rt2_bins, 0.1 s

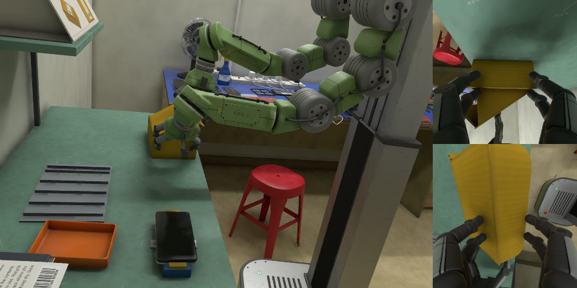R 506 -7 959, 16 7 -98, -96 -22 -17, 71, tips 19 -44 146, 18 43 147, -18 43 147, -18 -43 147. L 541 105 906, 17 -70 -70, 97 24 0, 84, tips 19 50 147, 18 -50 146, -18 -52 146, -18 51 146. Base. Camera 478 1137 1336, -5 -92 -38, -99 0 13

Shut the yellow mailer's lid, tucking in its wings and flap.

0 126 128 122 130 119 128 113 128 128 128 128 128 128 128 128 128 128 128 128 127 128 128 128 128 128 85 128 128 128 128 128 128 128 129 128 128 128 128 128 128 128
